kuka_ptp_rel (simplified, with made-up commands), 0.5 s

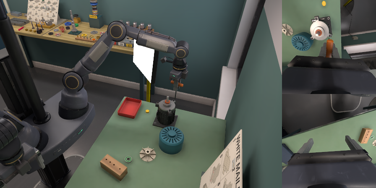R joints 2 -6 0 117 -21 70 5, 318 -289 1082, 0 0 -100, 0 100 0, 110. L joints 26 34 6 61 -23 79 -20, 520 473 1050, 0 0 -100, 3 100 0, 15. Torso joints 547. Camera 841 -414 1751, -41 66 -63, 85 52 0

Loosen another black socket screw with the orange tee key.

L: PTP_REL {A1 6.31, A2 -0.44, A3 9.90, A4 1.56, A5 -5.47, A6 0.64, A7 -59.67}
L: GRIP(0.0)
